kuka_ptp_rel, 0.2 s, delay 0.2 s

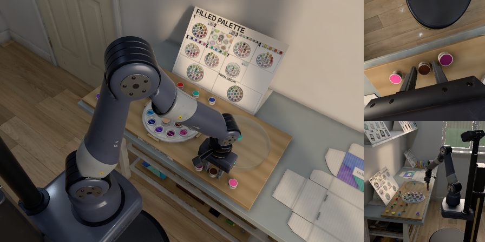R joints 40 28 104 0 49 -40, 349 -239 42, 0 1 -100, 0 100 1, 38. Torso joints 418. Base. Camera -134 -400 867, 55 34 -76, 58 -81 6

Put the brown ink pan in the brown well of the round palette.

PTP_REL {A1 -0.03, A2 0.11, A3 -0.05, A4 -0.01, A5 -0.02, A6 0.03}
GRIP(0.0)
